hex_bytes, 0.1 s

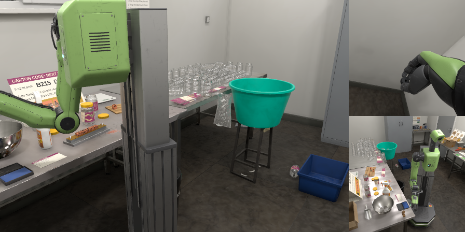R -785 383 827, -38 91 -13, -80 -40 -45, 16, tips 15 30 124, 24 61 126, 6 62 125, -10 43 56. Base. Camera 614, 0 33 94, 100 1 0

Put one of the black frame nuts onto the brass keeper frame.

7FD7FB800800800800FBD8008008008008008008008008008008008007078007FD
